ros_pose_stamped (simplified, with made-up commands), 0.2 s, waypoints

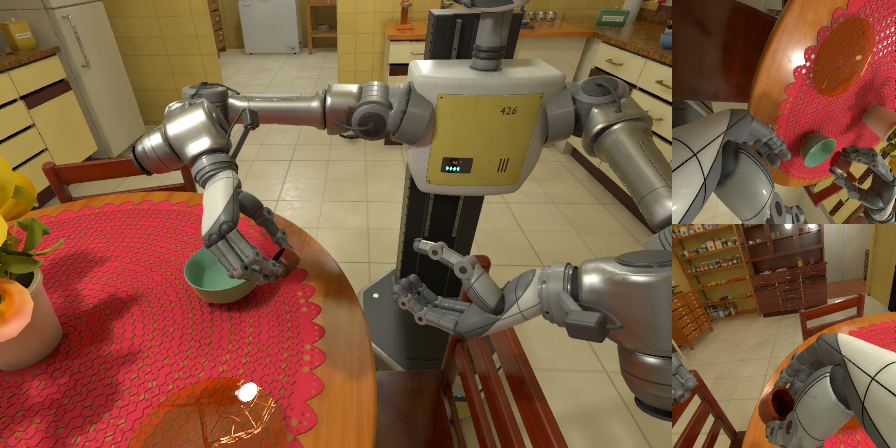R 520 -387 216, 15 69 -71, 98 -20 1, 33, tips 14 24 134, 25 74 136, 6 74 136, -11 68 131. L 564 -204 239, -59 -80 15, -1 20 98, 55, tips 13 -15 134, 25 -87 136, 6 -87 135, -11 -87 131. Camera 909 -280 564, -80 -5 -59, -5 100 -2
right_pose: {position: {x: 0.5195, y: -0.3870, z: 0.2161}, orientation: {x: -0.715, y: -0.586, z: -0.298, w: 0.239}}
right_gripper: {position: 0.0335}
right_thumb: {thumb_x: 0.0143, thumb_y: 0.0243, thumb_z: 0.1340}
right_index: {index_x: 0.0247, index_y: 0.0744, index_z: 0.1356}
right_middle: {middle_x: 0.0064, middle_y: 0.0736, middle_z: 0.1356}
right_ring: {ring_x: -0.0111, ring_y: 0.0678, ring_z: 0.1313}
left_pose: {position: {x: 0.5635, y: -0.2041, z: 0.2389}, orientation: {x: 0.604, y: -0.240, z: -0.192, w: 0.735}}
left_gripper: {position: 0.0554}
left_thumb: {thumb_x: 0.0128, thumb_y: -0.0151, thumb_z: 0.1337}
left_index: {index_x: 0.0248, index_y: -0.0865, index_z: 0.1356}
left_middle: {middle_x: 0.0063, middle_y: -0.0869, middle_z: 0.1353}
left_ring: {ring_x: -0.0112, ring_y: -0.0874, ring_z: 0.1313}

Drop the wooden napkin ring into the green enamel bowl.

right_pose: {position: {x: 0.5204, y: -0.3622, z: 0.2365}, orientation: {x: -0.659, y: -0.606, z: -0.346, w: 0.280}}
right_gripper: {position: 0.0191}
right_thumb: {thumb_x: 0.0153, thumb_y: 0.0365, thumb_z: 0.1321}
right_index: {index_x: 0.0240, index_y: 0.0679, index_z: 0.1338}
right_middle: {middle_x: 0.0063, middle_y: 0.0699, middle_z: 0.1337}
right_ring: {ring_x: -0.0111, ring_y: 0.0687, ring_z: 0.1314}
left_pose: {position: {x: 0.5602, y: -0.2187, z: 0.2412}, orientation: {x: 0.582, y: -0.203, z: -0.199, w: 0.762}}
left_gripper: {position: 0.0552}
left_thumb: {thumb_x: 0.0124, thumb_y: -0.0144, thumb_z: 0.1339}
left_index: {index_x: 0.0247, index_y: -0.0862, index_z: 0.1353}
left_middle: {middle_x: 0.0063, middle_y: -0.0872, middle_z: 0.1348}
left_ring: {ring_x: -0.0113, ring_y: -0.0869, ring_z: 0.1313}
